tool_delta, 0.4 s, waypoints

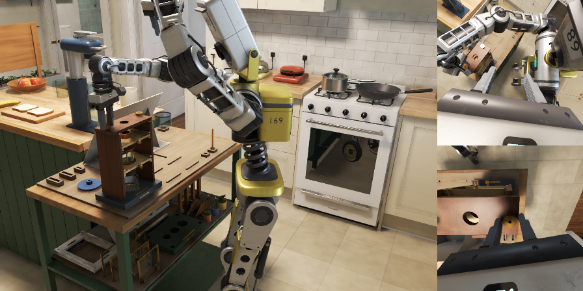R -386 476 1321, 0 100 0, -31 0 -95, 36. L -150 148 1258, 7 82 57, 99 0 -13, 60. Base. Camera 804, 0 38 92, 100 -1 0

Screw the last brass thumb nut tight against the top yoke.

R500500500500500431486 L500500500500500500500 B500500500
